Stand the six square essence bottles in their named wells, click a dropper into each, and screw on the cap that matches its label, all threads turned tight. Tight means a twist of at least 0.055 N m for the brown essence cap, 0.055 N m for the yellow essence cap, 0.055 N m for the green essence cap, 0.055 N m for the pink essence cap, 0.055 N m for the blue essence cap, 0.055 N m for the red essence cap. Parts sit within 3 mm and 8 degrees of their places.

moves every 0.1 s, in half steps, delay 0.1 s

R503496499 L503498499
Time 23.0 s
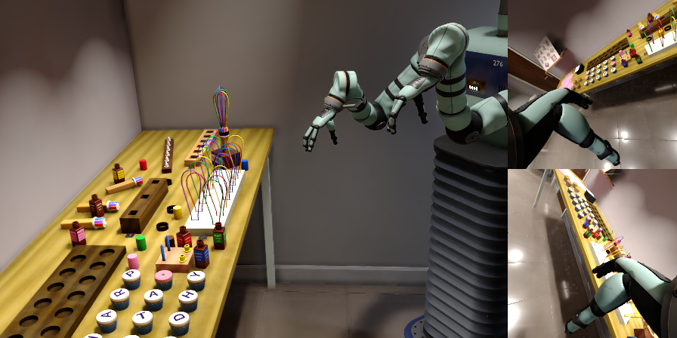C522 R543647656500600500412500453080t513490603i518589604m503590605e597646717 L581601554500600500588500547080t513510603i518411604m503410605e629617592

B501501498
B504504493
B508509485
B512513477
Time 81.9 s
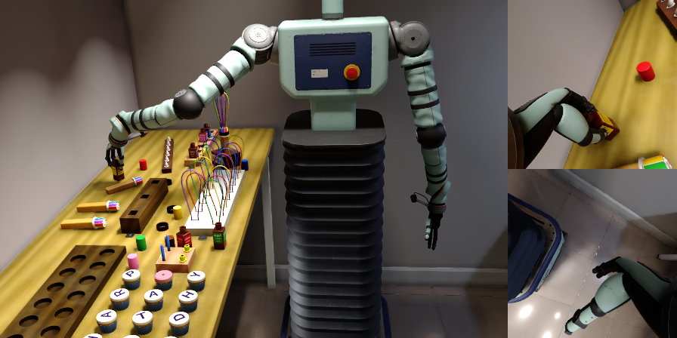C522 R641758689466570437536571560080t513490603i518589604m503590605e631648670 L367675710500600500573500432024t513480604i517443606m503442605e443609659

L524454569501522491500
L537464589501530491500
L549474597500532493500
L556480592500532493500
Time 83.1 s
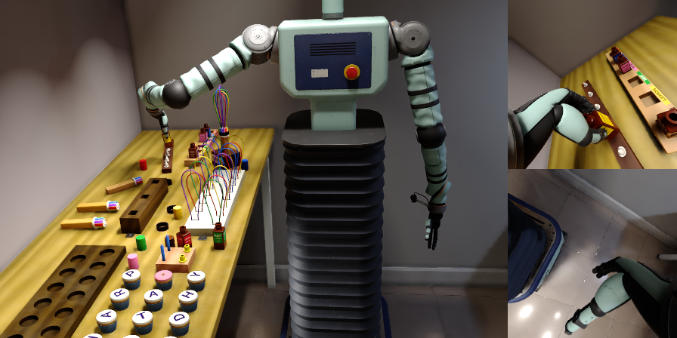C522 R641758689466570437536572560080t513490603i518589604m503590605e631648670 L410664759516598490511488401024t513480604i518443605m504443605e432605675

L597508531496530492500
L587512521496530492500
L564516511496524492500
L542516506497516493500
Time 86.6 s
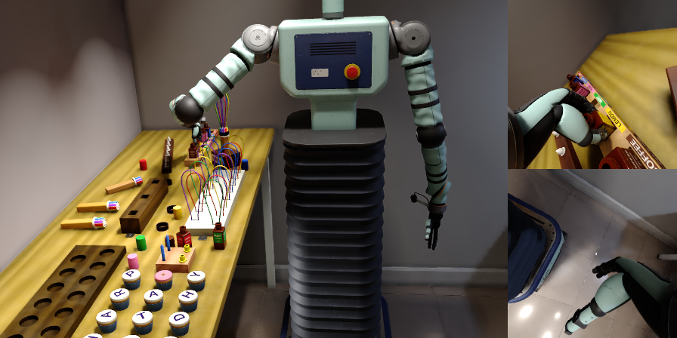C522 R641758689466570437536571560080t513490603i518589604m503590605e632648671 L432678763500600499483499401026t513481604i518442605m504442605e441617672

L502470501t500502500i500498500m500497500e496492495
L502452501t500505500i500494500m500494500
L500438500t500511500i500489500m500489500
L502428501t500515500i500485500m500485500
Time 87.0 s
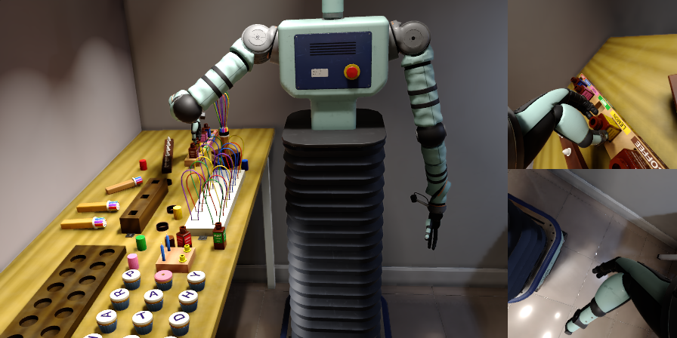C522 R641758689466570437536572560080t513490603i518589604m503590605e631648671 L432672763500600499483499401032t513484604i518439605m504438605e439615671

L502426501i500488500m500488500
L503438499502500501500
L502454501503500499500
L502474501
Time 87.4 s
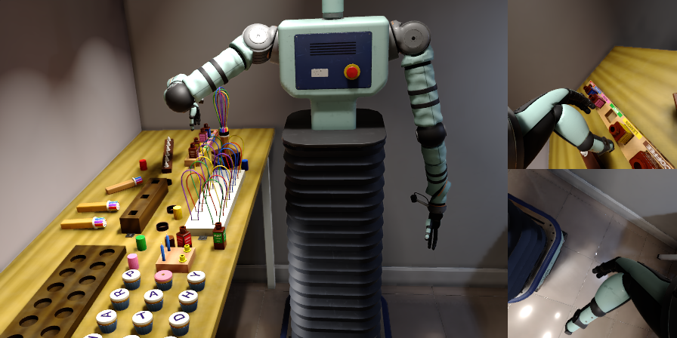C522 R641758689466570437536572560080t513490603i518589604m503590605e631648671 L432656763500600500484500401062t513498604i518424606m504424605e434604669

hold
hold
hold
B499500502
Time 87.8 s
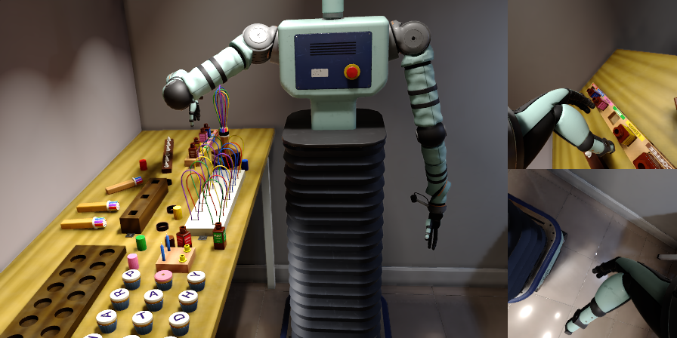C522 R641758689466570437536571560080t513490603i518589604m503590605e632648671 L432654763500600500483500401063t513499604i518423606m504423605e434604669

B497500508
B495500516
B492500525
B488500534
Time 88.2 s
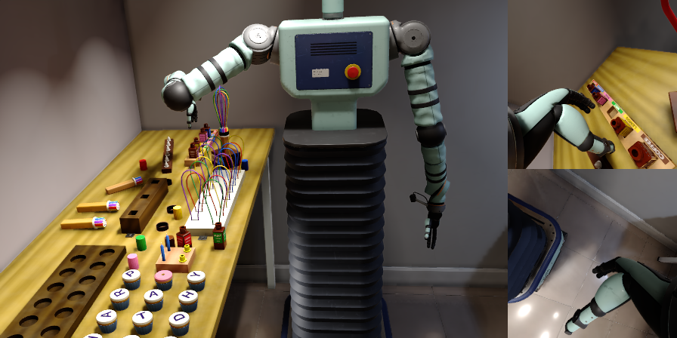C522 R641758691469570436534572561080t513490603i518589604m503590605e632648671 L429654758500600500487500401063t513499604i518423606m504423605e435604665

B485501542
B483501549
B480500555
B478499561
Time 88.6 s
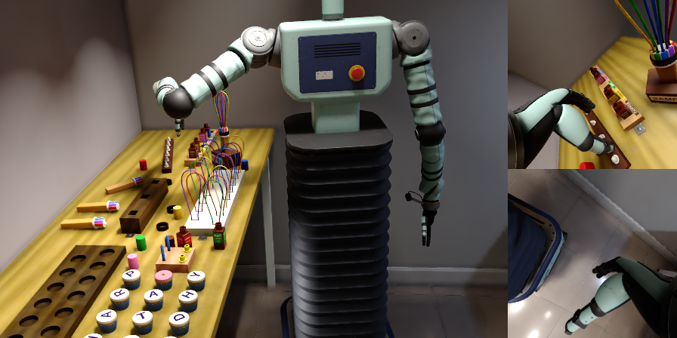C522 R639758695478570432525572565080t513490603i518589604m503590605e632648675 L420654732500600500501500400063t513499604i518423606m504423605e437604643

B477499567
B475500572
B474500575
B473499577
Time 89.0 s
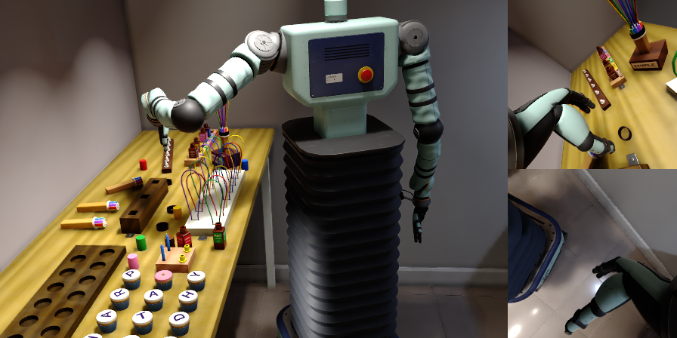C522 R634758703495570429509572569080t513490603i518589604m503590605e632648682 L412654686500600500525500403063t513499604i518423606m504423605e452604600

B472499579
B472500580
B473500579
B473499578
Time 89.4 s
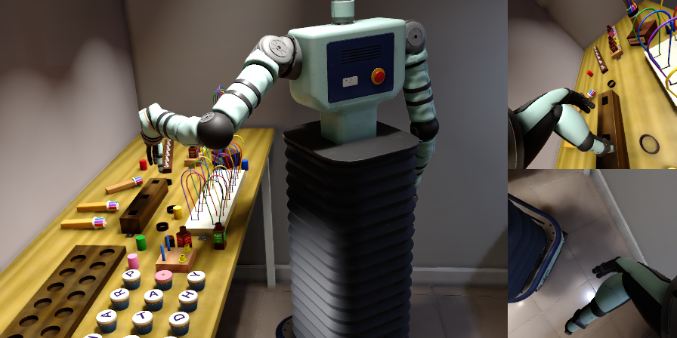C522 R628758708510570429494571570080t513490603i518589604m503590605e631648686 L415654644500600500545500411063t513499604i518423606m504423605e469604573

B473499576
B474499573
B476500569
B478500564
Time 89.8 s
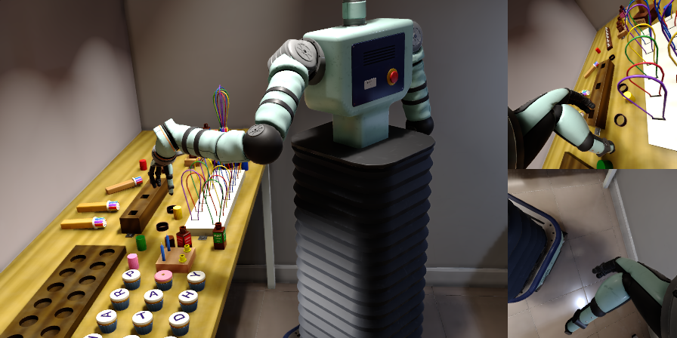C522 R619758712528570434476571566080t513490603i518589604m503590605e627648693 L430654596500600500566500425063t513499604i518423606m504423605e505604539

L498498503 B480500558
B482500552
B484500545
B487500537
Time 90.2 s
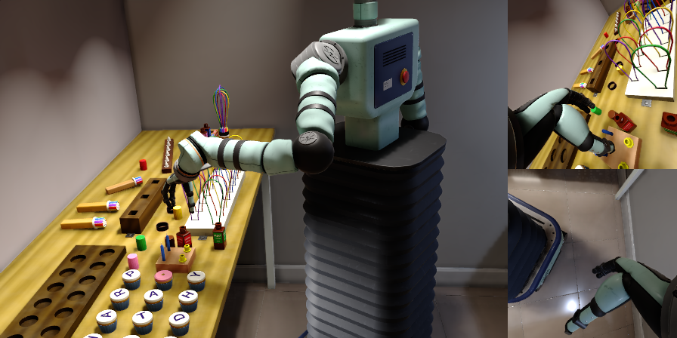C522 R614758714537570439467571562080t513490603i518589604m503590605e625648696 L444654571500600500577500436063t513499604i518423606m504423605e524604527

B490500529
B493500521
B495500512
hold
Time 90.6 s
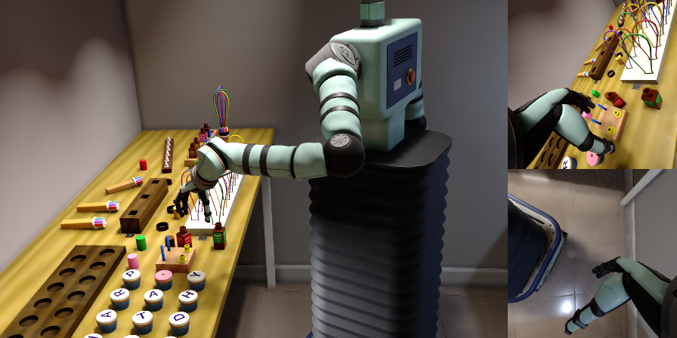C522 R611758715542570442462571558080t513490603i518589604m503590605e623648698 L454654558500600500582500443063t513499604i518423606m504423605e540604519

hold
L504498515500516500500 B500500500
L511498531500536500500
L517500547500554500500
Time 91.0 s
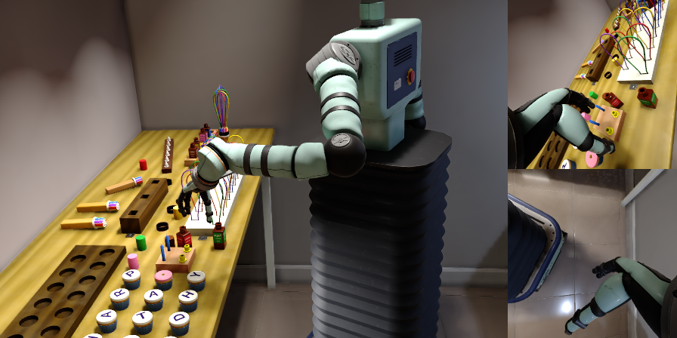C522 R611758715543570442462572558080t513490603i518589604m503590605e623648698 L455654560500600500576500436063t513499604i518423606m504423605e540604519

L523502563500566500500
L529510576500570500500e456510509
L531520583500572500500e450520517
L525536574500572500500e444526523
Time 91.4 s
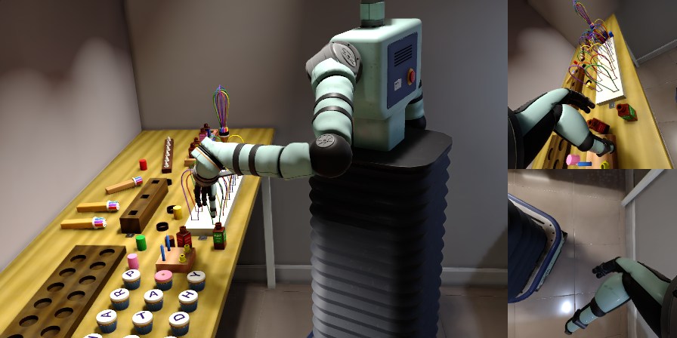C522 R611758715542570442462571558080t513490603i518589604m503590605e623648698 L461657576499600500529500404063t513499604i518423606m504423605e530605521

L519548555501566498500e446530527
L511546531501552498500
L506534513500538500500
L502516504500520500500
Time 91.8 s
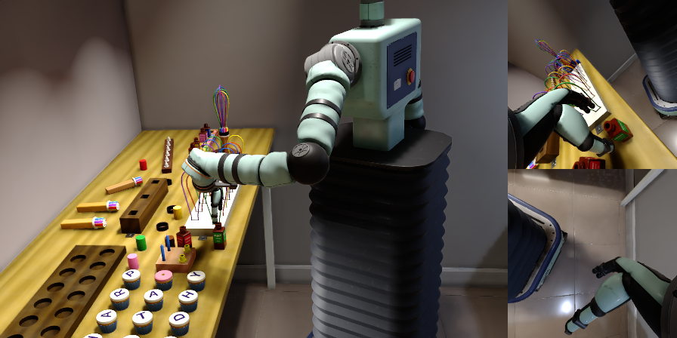C522 R611758715543570442462572558080t513490603i518589604m503590605e623648698 L464667584500600500489500401063t513499604i518423606m504423605e520610526

L502502501
hold
hold
L502520504500504500500t500496500i500502500m500503500
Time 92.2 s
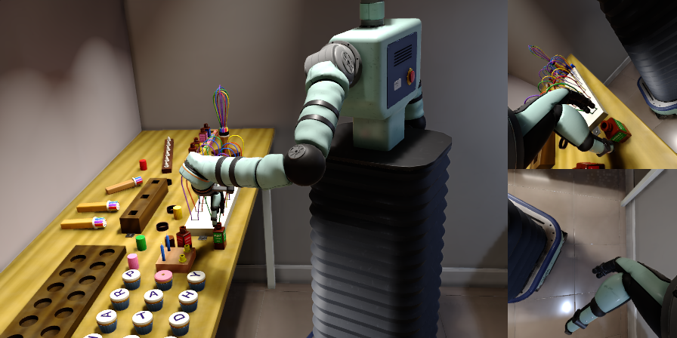C522 R611758715542570442462572558080t513490603i518589604m503590605e623648698 L464668584500600500486500401063t513499604i518423606m504423605e520611526

L503542502500510500500t500491500i500507500m500508500
L502546501500508500500t500487500i500511500m500512500
L502540501t500488500i500511500m500512500
L502526501497502501500t500489500i500511500m500512500
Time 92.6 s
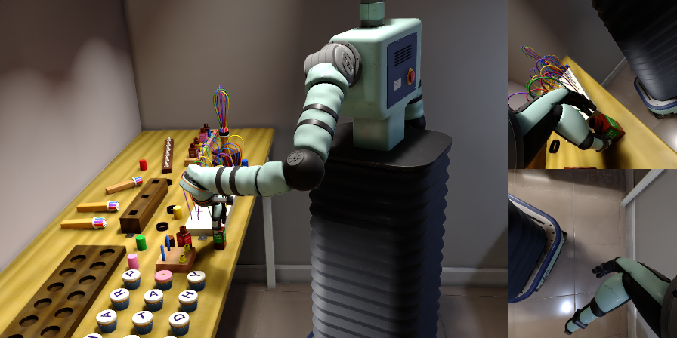C522 R611758715543570442462572558080t513490603i518589604m503590605e623648698 L465678584500600501481501402040t513487604i518434606m504434605e519616530

L501510503t500490500i500511500m500505500
Lt500498500i500506500m500505500
Lt500497500i500504500m500504500
L500496500t500495499i499505499m500502499
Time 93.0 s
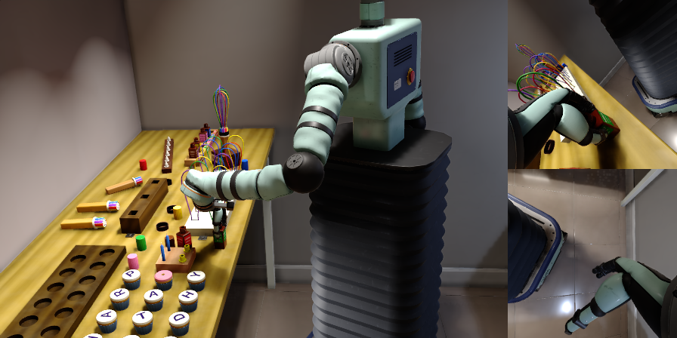C522 R611758715542570442462572558080t513490603i518589604m503590605e623648698 L465679584500600500480500402028t513482605i518442606m504441606e519617531

L500492500t501488497i499508498m500503499
L502478501t501482495i499511496m500504498
L502464501500498500500m500505498
L498446503500492500500t502483495i500513496m500507498
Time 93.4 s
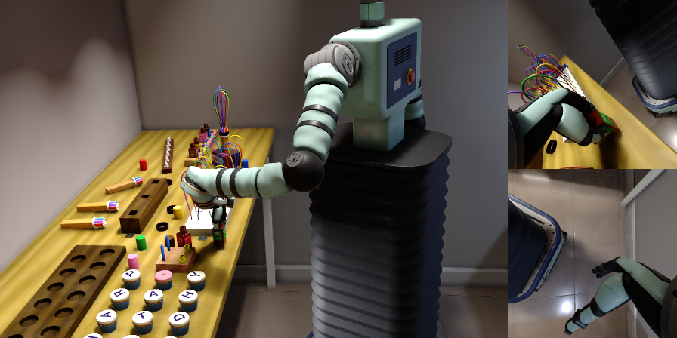C522 R611758715543570442462572558080t513490603i518589604m503590605e623648698 L465677584500600499481499402024t513480604i517443605m504442605e519616530

L492426504500486500500
L483412511500478500500e495460478
L470404516501472498500
L452410526501468498500
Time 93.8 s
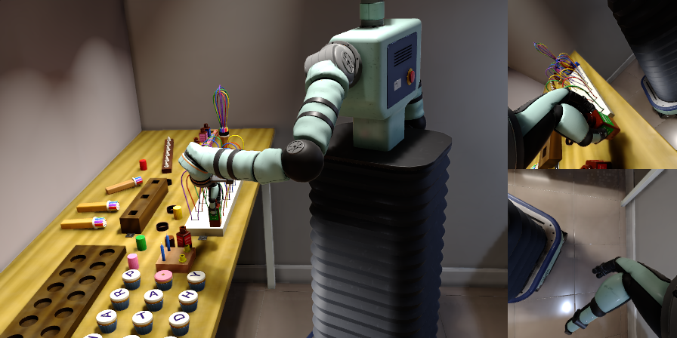C522 R611758715542570442462571558080t513490603i518589604m503590605e624648698 L462660586500600499494499400024t513480604i518443605m504443605e518608525

L435422534500468500500
L420440541502470501500
L411456547502470501500
L406472548500468500500e429500542
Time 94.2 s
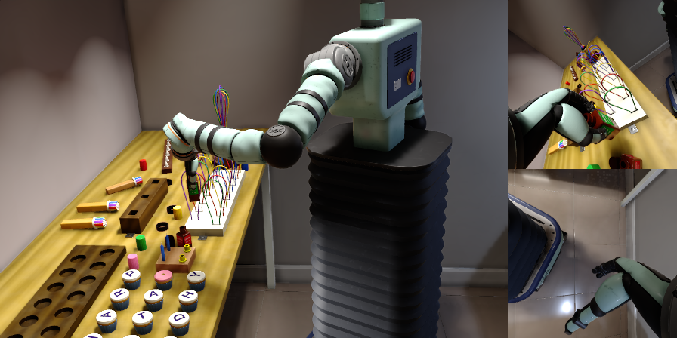C522 R611758715543570442462572558080t513490603i518589604m503590605e624648698 L444644595500600500521500402024t513480604i518443605m504443605e503599528

L406484548500468500500
L411494547501470503500
L422502542501472503500
L446508531499478502500
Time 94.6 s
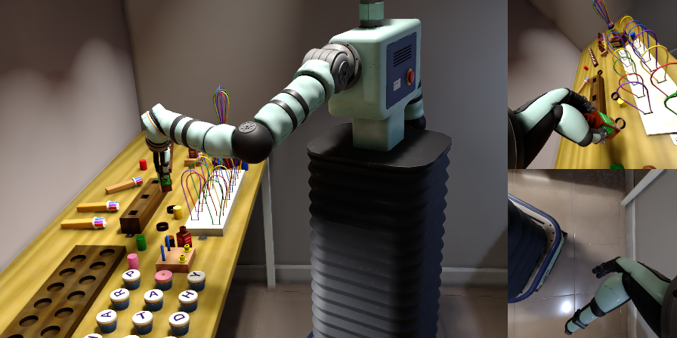C522 R611758715543570442462572558080t513490603i518589604m503590605e624648698 L424643604501600500543500410024t513480604i518443605m504443605e490601539

L466512518499484502500
L485508509
L498500503
hold
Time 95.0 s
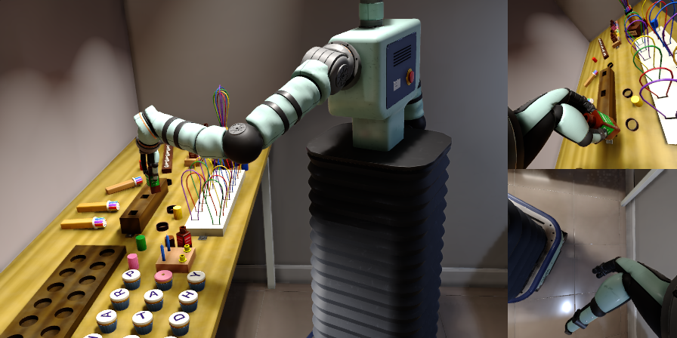C522 R611758715543570442462572558080t513490603i518589604m503590605e624648698 L419645607501600500549499413024t513480604i518443605m504443605e487603543

hold
hold
L502498501500498500500
B502499497
B507497488
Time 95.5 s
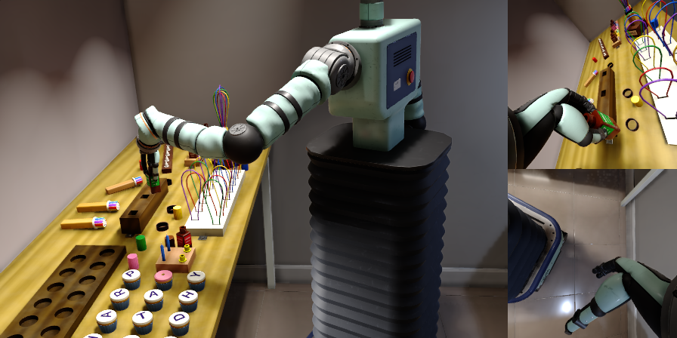C522 R611758715542570442462572558080t513490603i518589604m503590605e624648698 L419645607501600500550500413024t513480604i518443605m504443605e486603543

B514493476
B522489464
B529485453
B534482443
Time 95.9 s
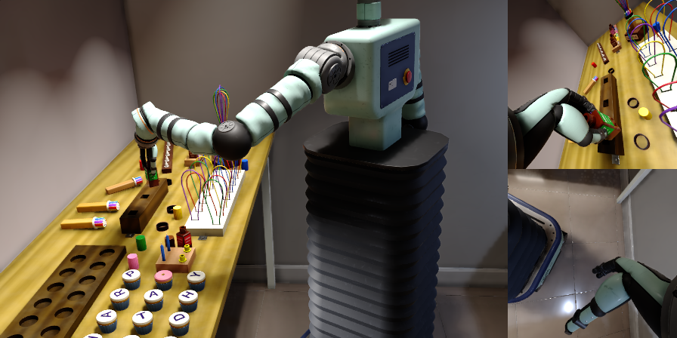C522 R613758717538570440466571561080t513490603i518589604m503590605e625648700 L415645622500600500544500410024t513480604i518443605m504443605e477603555

B539480435
B542478430
B543477427
B543476426
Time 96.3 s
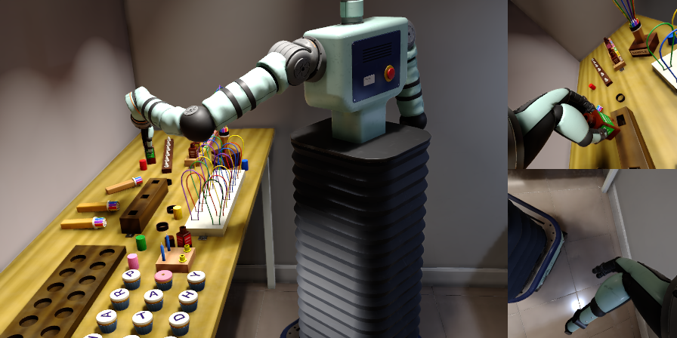C522 R619758726526570433478572566080t513490603i518589604m503590605e627648707 L406645672501600500526500403024t513480604i518443605m504443605e455603592

Lt501482495i499512497 B543477427
B541478431
B538480437
B533483444
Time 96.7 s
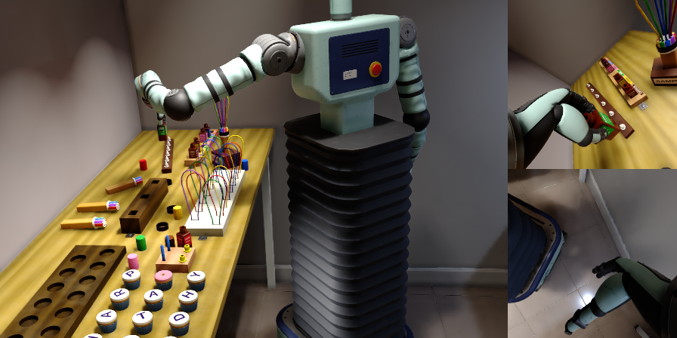C522 R629758734511570429494572569080t513490603i518589604m503590605e632648713 L409645729500600499503499400024t513480604i518443605m504443605e439603640

B527486454
L503494492502500501500 B521489465
B514493477
B506497490
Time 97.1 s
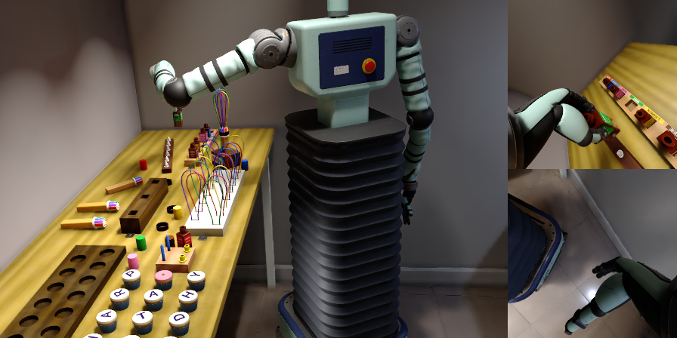C522 R636758738499570428504572570080t513490603i518589604m503590605e637648716 L418645767500600499488499401024t513480604i517443605m504443605e434603675

hold
hold
L513506506496500495500 B500500500
L526518522491500489500
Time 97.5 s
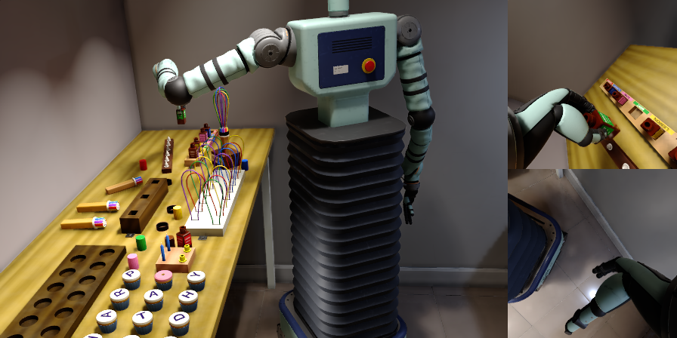C522 R637758738499570428505571570080t513490603i518589604m503590605e637648716 L419645769500600500487500401024t513480604i517443605m504443605e434603676

L542532538487500487500
L553548540486500488500
L548568532487500487500
L534580520489500488500
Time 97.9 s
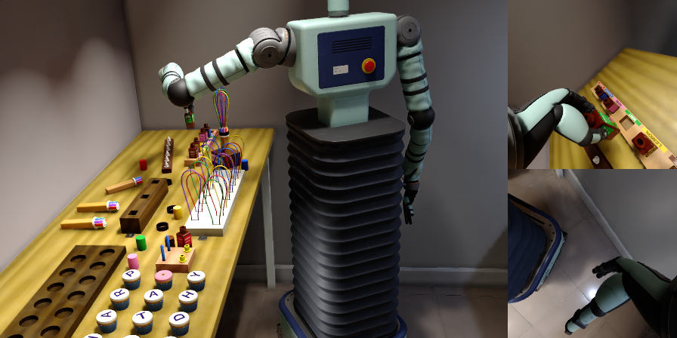C522 R637758738499570428505572570080t513490603i518589604m503590605e637648717 L429655776510599489486491401024t513480604i517443605m504443605e436609688

L518568509489500488500
L507546504489500488500
L502522501
hold
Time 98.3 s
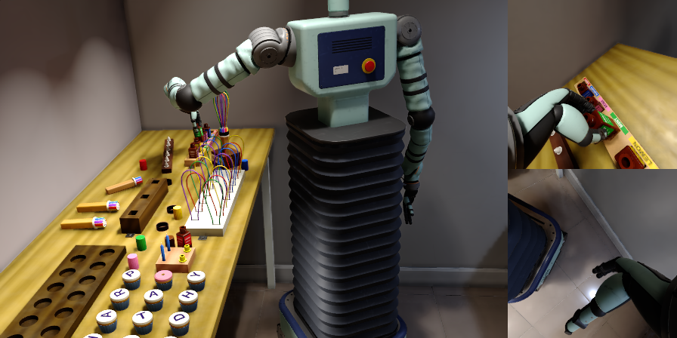C522 R637758738499570428505572570080t513490603i518589604m503590605e637648717 L432669778520596481485484402024t513480604i517443605m504443605e440614695

hold
hold
hold
L503496499
L501502503498500499500
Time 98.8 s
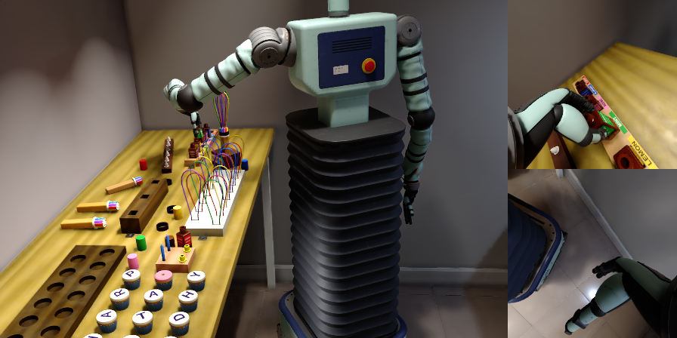C522 R637758738499570428505572570080t513490603i518589604m503590605e637648717 L432669778519596481485484402024t513480604i517443605m504443605e440614695

L501512510496500495500
L498514513496500495500
L499510509
L498504506
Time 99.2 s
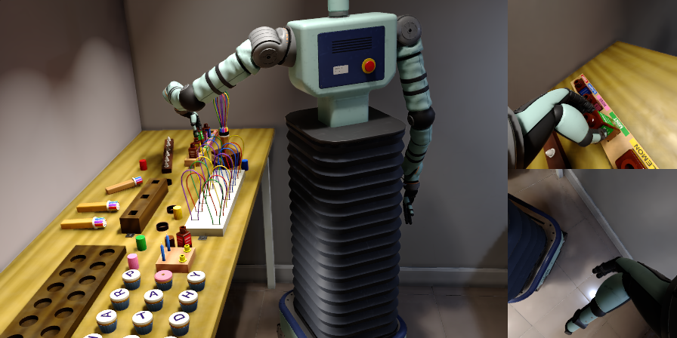C522 R637758738499570428505572570080t513490603i518589604m503590605e637648717 L432672780522595479485482403024t513480604i517443605m504443605e441615700

L498504503501500503500
L500506500506500509500
L506506494514500514500
L510506488519500518500t500483495
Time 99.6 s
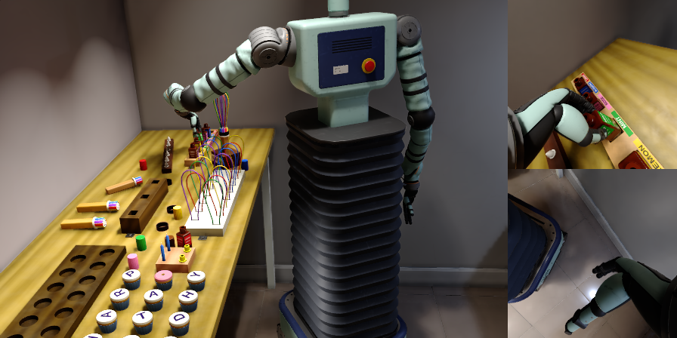C522 R637758738499570428505572570080t513490603i518589604m503590605e637648717 L432674781516597484486486402024t513480604i517443605m504443605e442616698

L513508487522500522500
L512510489519500518500
L510512492514500512500
L506510494507500507500
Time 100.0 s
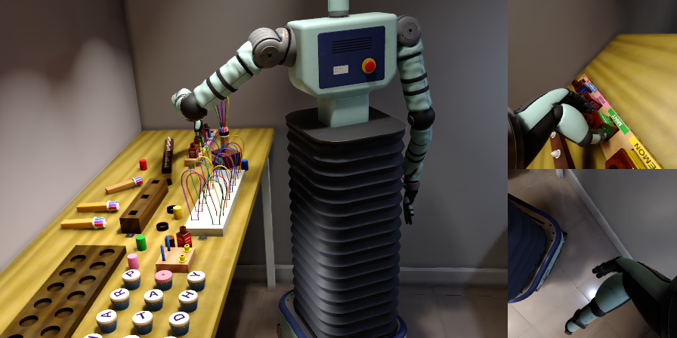C522 R637758738499570428505572570080t513490603i518589604m503590605e637648717 L434677779503600497487498401024t512480604i517444605m504443605e443620688

hold
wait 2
Lt501491498i500506498m500503499
L501498498t500499500i500500501m500501500
Lt500501500i500499500m500499500
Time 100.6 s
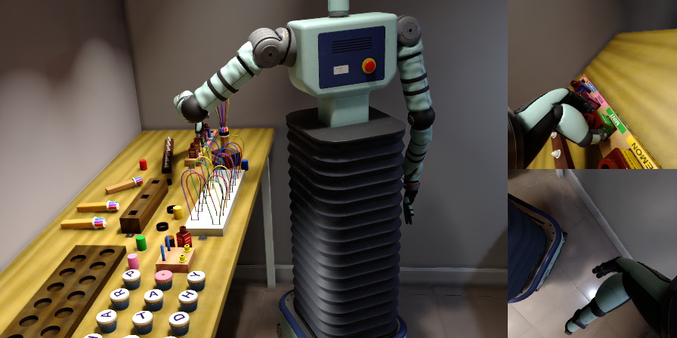C522 R637758738499570428505572570080t513490603i518589604m503590605e637648717 L434678779502600498487499401026t512482604i517443606m504443605e444620687

L500494500t500501500i500499500m500498500
L500484500t500502500i500498500m500498500
L501472498t500502500i500497500m500497500
L501454498500496500500t500508500i500491500m500492500
L501438498500490500500t500513500i500486499m500487500
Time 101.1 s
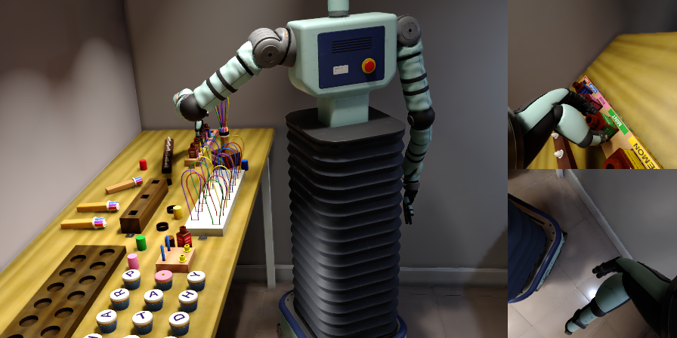C522 R637758738499570428505572570080t513490603i518589604m503590605e637648717 L434674778502600498487499401032t512484604i518440606m504439605e442618686

L496422495500478500500t501514500i500485499m500485500
L486418488500468500500e480468475
L463428473502456501500i500495500e484470466
L442446461501446503500e488472461
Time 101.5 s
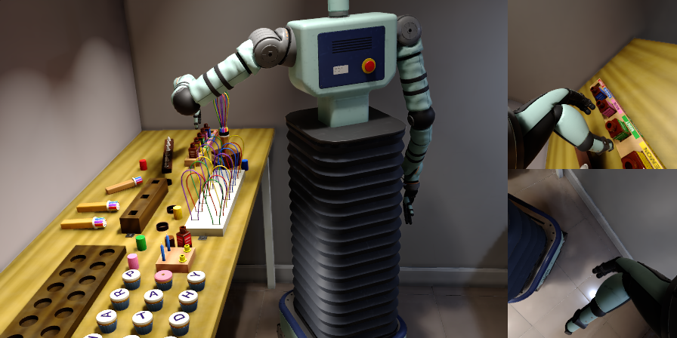C522 R637758738499570428505572570080t513490603i518589604m503590605e637648717 L432659777502600499503499400060t513497605i518425605m503425605e438612682

L447476465501454503500
L463500473501468503500
L483504486501482503500
L495500497
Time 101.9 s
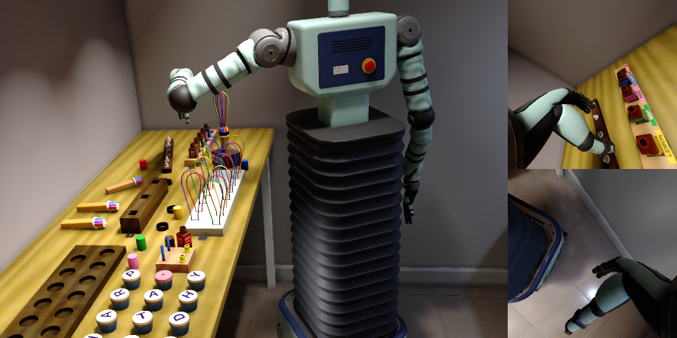C522 R637758738499570428505572570080t513490603i518589604m503590605e637648717 L420654770500600500537500407063t513499604i518423605m503423605e437609675

L500498500500500500500
hold
hold
hold
B497502506
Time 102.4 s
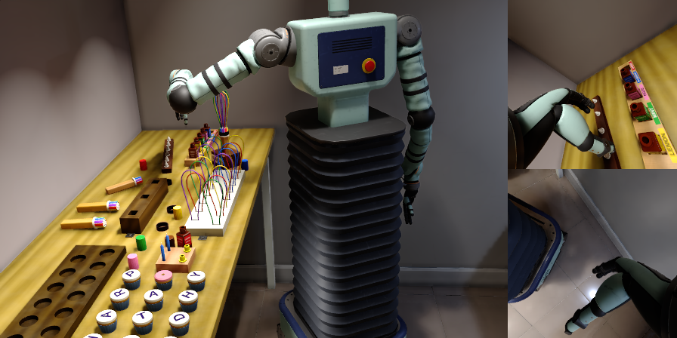C522 R637758738499570428505572570080t513490603i518589604m503590605e637648717 L420654770500600500538500407063t513499604i518423605m503423605e437609675

B490505517
B483507529
B476510540
B470513550
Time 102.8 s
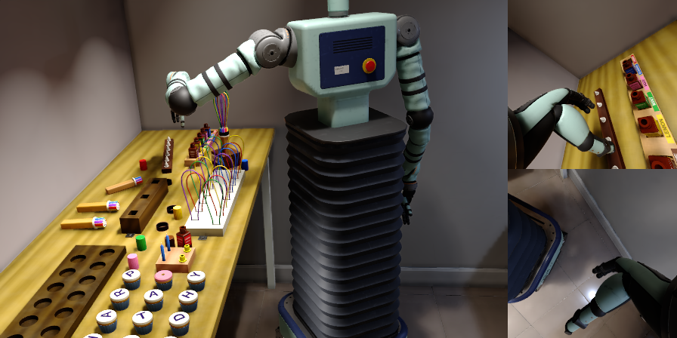C522 R634758738503569428501572570080t513490603i518589604m503590605e634648715 L415654756500600500544500410063t513499604i518423605m503423605e439609656

B465515559
B461516566
B458517571
B456517574
